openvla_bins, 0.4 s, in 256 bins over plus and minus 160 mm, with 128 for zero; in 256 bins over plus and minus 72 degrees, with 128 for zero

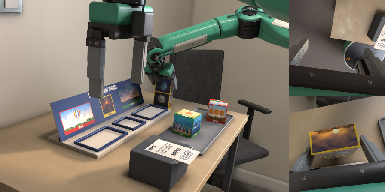R 82 -49 1251, 26 56 78, 87 21 -44, 88. L -41 -22 488, -8 96 28, 47 -21 86, 110. Base. Camera 401, 9 -96 -28

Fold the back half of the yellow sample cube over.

128 124 125 145 132 120 205 128 128 128 128 128 128 255 128 128 128
